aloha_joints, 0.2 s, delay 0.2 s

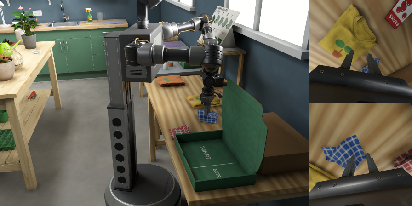R joints 93 8 -119 107 -60 -6 23, 440 -67 891, 1 4 -100, -27 -96 -4, 33. L joints 101 38 -124 123 -53 -8 46, 440 223 938, 6 -16 -98, 83 -54 15, 41. Torso joints 798. Base. Camera 459 -1657 1658, -19 89 -41, 98 20 -2
[1.771, 0.662, -2.157, 2.149, -0.921, -0.147, 0.804, 0.37, 1.626, 0.131, -2.073, 1.861, -1.042, -0.096, 0.394, 0.30, 0.798, 0.000, 0.000, 0.000]

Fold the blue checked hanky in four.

[1.750, 0.608, -2.155, 2.099, -0.889, -0.146, 0.490, 0.34, 1.623, 0.140, -2.050, 1.852, -1.078, -0.092, 0.686, 0.32, 0.798, 0.000, 0.000, 0.000]
